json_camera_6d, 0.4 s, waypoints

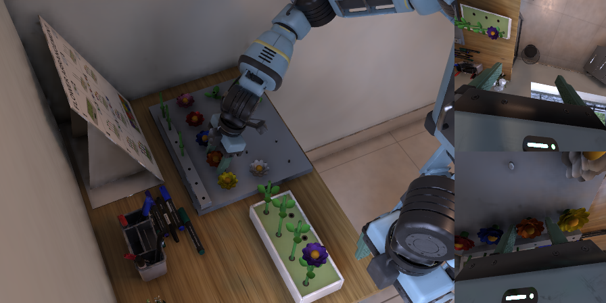R -31 22 1380, -31 66 68, 41 74 -53, 59. L 225 192 735, 1 58 82, 42 74 -53, 110. Base. Camera 1178, -1 -58 -81
{"right": {"position": [-0.031, 0.022, 1.380], "rotation": [0.858, -0.118, 0.500, 0.411, 0.742, -0.530], "gripper": 0.059}, "left": {"position": [0.225, 0.192, 0.735], "rotation": [0.910, -0.342, 0.235, 0.415, 0.741, -0.528], "gripper": 0.110}, "base": [0.000, 0.000, 0.000]}

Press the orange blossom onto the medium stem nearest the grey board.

{"right": {"position": [-0.031, 0.019, 1.376], "rotation": [0.858, -0.118, 0.499, 0.410, 0.742, -0.530], "gripper": 0.038}, "left": {"position": [0.225, 0.192, 0.735], "rotation": [0.910, -0.342, 0.235, 0.415, 0.741, -0.528], "gripper": 0.110}, "base": [0.000, 0.000, 0.000]}
